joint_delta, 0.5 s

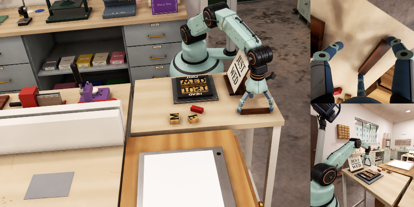R joints -32 43 55 -3 81 23, 500 323 26, -13 -3 -99, 98 16 -13, 123, tips 0 -60 149, 67 32 148, -68 33 148. Torso joints 172. Base. Camera 1793 238 904, -80 -22 -55, -20 97 -10

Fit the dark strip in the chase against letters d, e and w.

R500491492500518499484t500501500i480495504m520495504 B500500500
